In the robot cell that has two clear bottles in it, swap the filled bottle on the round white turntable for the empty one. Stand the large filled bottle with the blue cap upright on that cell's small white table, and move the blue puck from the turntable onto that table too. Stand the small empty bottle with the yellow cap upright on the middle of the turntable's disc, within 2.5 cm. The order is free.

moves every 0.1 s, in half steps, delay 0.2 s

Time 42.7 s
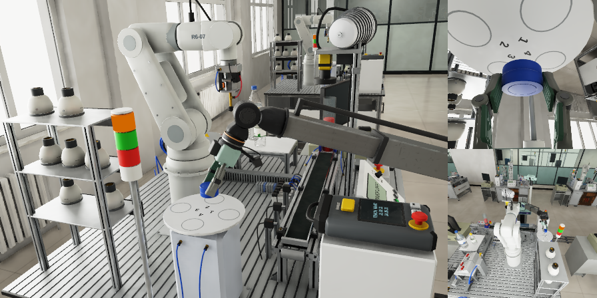C519 R486611483451587491517500401050e538569488

R629494538500512500500
R630494536501510499500
R629494535501510499500
R629494535501510499500
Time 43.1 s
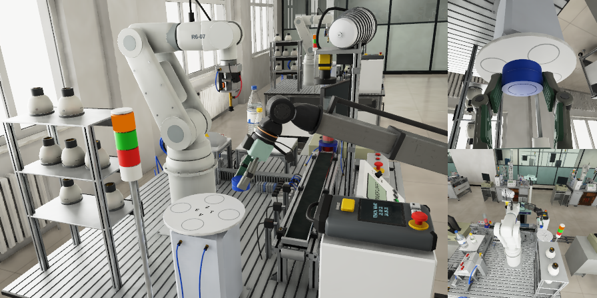C519 R509610488450586495510500401050e561569491

R629496535500512500500
R629496535500512500500
R629494535500512500500
R629494535500510500500
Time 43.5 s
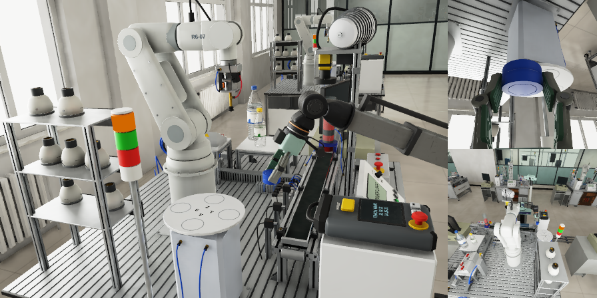C519 R531609494450587498504500400050e583569495

R627494536500510500500
R629496535501512499500
R630496536501512499500
R630496536500512497500
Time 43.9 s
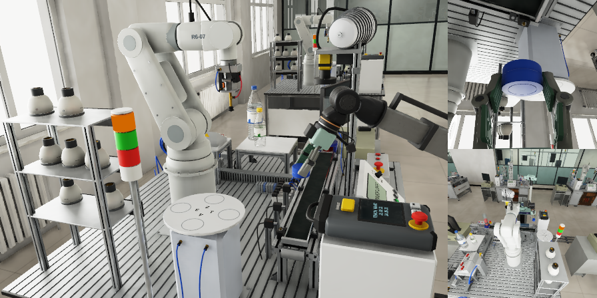C519 R557607501449586502497500400050e610570499

R629494535499510499500
R629494535500510500500
R629494535500512500500
R629496535501512499500
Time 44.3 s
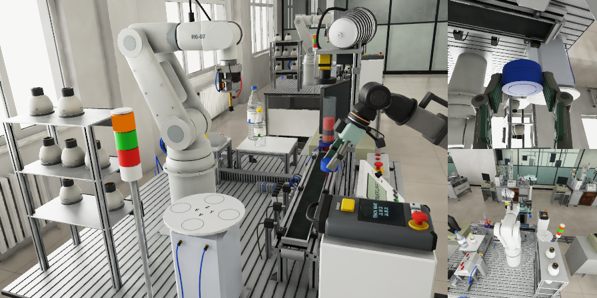C519 R577607507450587505490500400050e626570502

R626496535501512499500
R619496534501510499500
R610496531500510500500
R587496524
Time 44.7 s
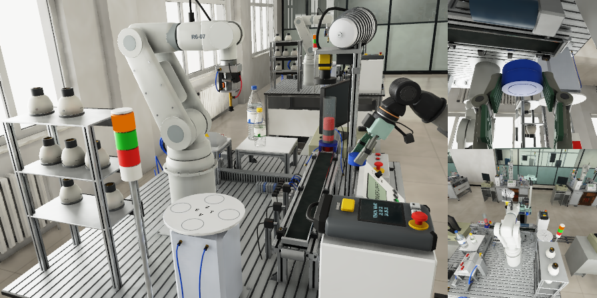C519 R602606513451586509483500401050e652571505

R563498517500506500500
R534498510
hold
hold
